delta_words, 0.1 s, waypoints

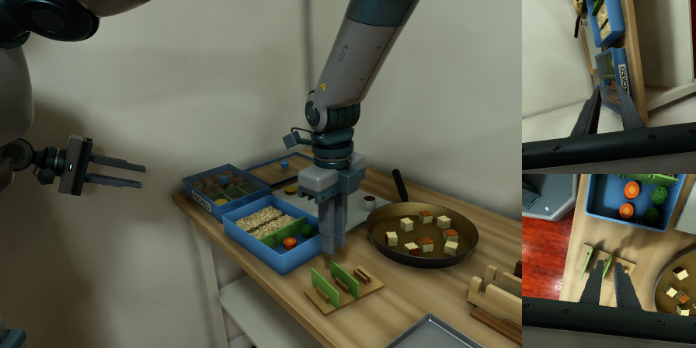R 99 418 588, 0 100 0, 75 0 66, 20. L -338 355 840, 82 45 37, -39 89 -22, 30. Base. Camera 512, -4 41 91, 100 9 0

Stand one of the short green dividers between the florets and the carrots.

R right 16 down 13 near 25 cw 14 L left 1 tipaway 0 B500500501
